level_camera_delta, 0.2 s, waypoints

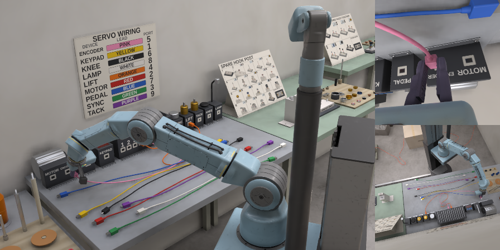R -474 842 1426, -34 86 38, -75 0 -67, 16. Base. Camera 1705, -1 41 91, 100 3 0

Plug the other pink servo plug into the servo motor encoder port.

R491509510500502500484 B500500500
